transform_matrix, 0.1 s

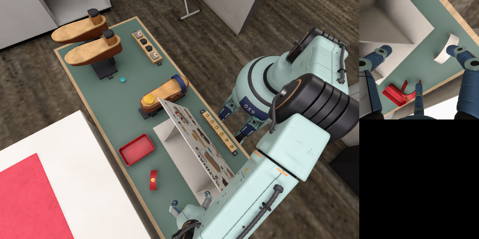R 600 30 127, -26 0 -97, 96 -5 -26, 113, tips 0 -65 147, 56 32 147, -56 32 146. Base. Camera 594 -98 746, -31 -17 -94, -65 75 7
matrix: 0.045 0.965 -0.259 0.600 0.999 -0.046 0.001 0.030 -0.011 -0.259 -0.966 0.127; gripper: 0.113; thumb: 0.000 -0.065 0.147; index: 0.056 0.032 0.147; middle: -0.056 0.032 0.146
base: 0.000 0.000 0.000

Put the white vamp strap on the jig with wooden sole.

matrix: -0.008 0.965 -0.263 0.610 1.000 0.006 -0.006 0.063 -0.004 -0.263 -0.965 0.113; gripper: 0.114; middle: -0.057 0.032 0.146
